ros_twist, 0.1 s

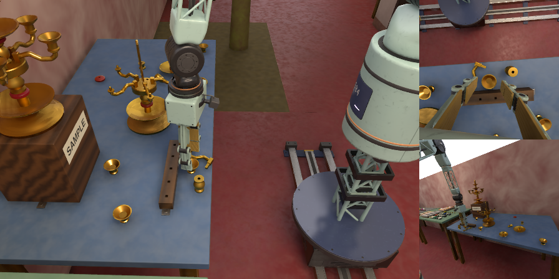R 685 198 76, 0 0 -100, 20 98 0, 73. Base. Camera 595 912 784, 3 -74 -67, -100 -4 0

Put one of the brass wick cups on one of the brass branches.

twist: {linear: {x: 0.002, y: 0.001, z: -0.093}, angular: {x: 0.00, y: 0.00, z: 0.00}}
gripper: {position: 0.073}
cmd_vel: {linear: {x: 0.000, y: 0.000}, angular: {z: 0.00}}
